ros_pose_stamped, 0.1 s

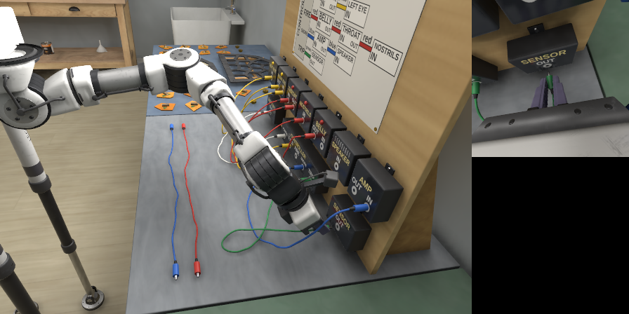R 872 -291 60, 64 -1 -76, -2 -100 0, 12. Base. Camera 574 -711 574, 18 79 -58, 98 -19 5
pose: {position: {x: 0.8720, y: -0.2914, z: 0.0603}, orientation: {x: 0.939, y: -0.008, z: 0.343, w: 0.001}}
gripper: {position: 0.0117}
base: {forward: 0.0000, left: 0.0000, turn_left: 0.000}

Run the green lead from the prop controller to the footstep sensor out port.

pose: {position: {x: 0.8839, y: -0.2917, z: 0.0608}, orientation: {x: 0.939, y: -0.011, z: 0.345, w: 0.003}}
gripper: {position: 0.0000}
base: {forward: 0.0002, left: 0.0000, turn_left: 0.000}
